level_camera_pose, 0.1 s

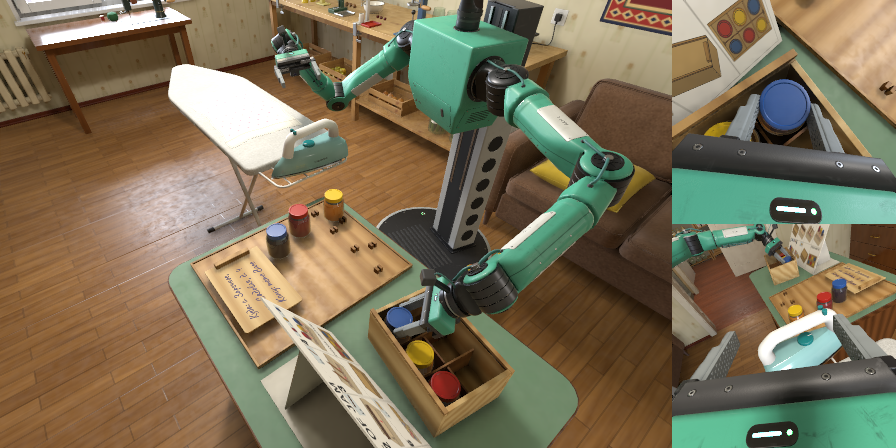R -119 479 1246, 32 28 -90, -95 10 -31, 110. L 140 694 465, -63 75 19, 30 1 95, 55. Base. Camera 803, 0 67 74, 100 1 0
R470620561532528410405510469110 L535674366437575519530501595055 B500500500

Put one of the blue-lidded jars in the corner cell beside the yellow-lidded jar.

R470620562532528409405510469110 L535677366437575519530501595044
